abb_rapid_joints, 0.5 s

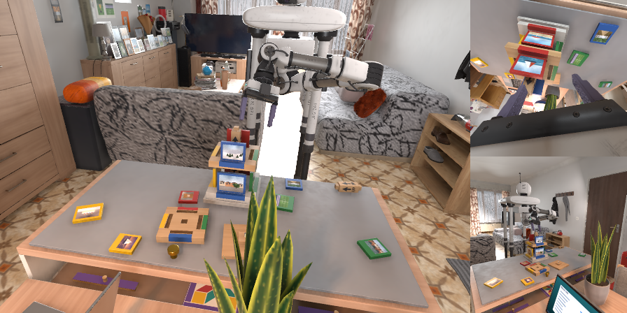R joints -57 101 67 136 96 89 76, 646 -90 250, 52 -7 -85, -30 92 -26, 90. Torso joints 677. Base. Camera 1534 -21 568, -88 -13 -46, -17 99 3
MoveAbsJ [-56.8,101.2,66.8,136.5,95.7,88.8,76.1], vmax, fine, tool0;
g_MoveTo 89.5;
Set_torso [676.8];
Set_base [0.0,0.0,0.0];

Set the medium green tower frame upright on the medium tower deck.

MoveAbsJ [-62.5,92.1,72.7,118.6,86.7,89.1,66.8], vmax, fine, tool0;
